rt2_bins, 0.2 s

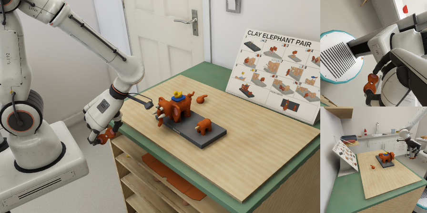R 295 -4 70, 8 46 -88, -98 -13 -15, 35, tips 22 28 169, 22 106 172, 9 64 89, -15 61 80, -31 59 72. Base. Camera 64 -934 730, 38 76 -52, 86 -50 -11

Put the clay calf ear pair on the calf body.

0 140 121 128 153 132 81 218 128 128 128 128 128 128 128 128 128 128 128 128 128 128 128 128 128 128
